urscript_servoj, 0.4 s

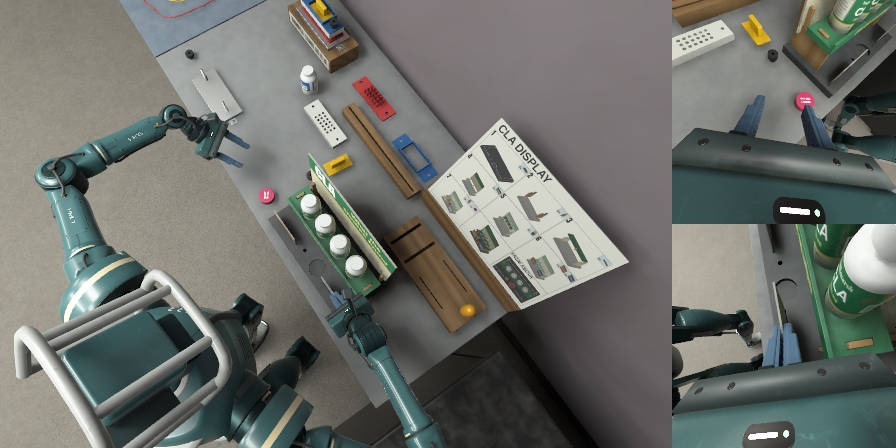R joints 77 74 -101 135 -102 37 -12, 337 -143 933, 20 60 -77, 95 -31 0, 2. L joints 72 71 -85 83 -45 57 -79, 507 326 959, 26 -71 -65, -94 -34 0, 52. Torso joints 428. Base. Camera 259 -211 2005, 22 17 -96, 59 -81 -1
servoj([1.3367, 1.2836, -1.7708, 2.3520, -1.7846, 0.6418, -0.2145]) # right
rq_move(250) # right
servoj([1.2480, 1.2410, -1.4895, 1.4488, -0.7809, 0.9926, -1.3793]) # left
rq_move(134) # left
set_torso([0.428])
set_base([0.000, 0.000, 0.0000])

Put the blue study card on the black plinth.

servoj([1.2973, 1.2757, -1.7862, 2.3278, -1.8129, 0.5962, -0.2297]) # right
rq_move(255) # right
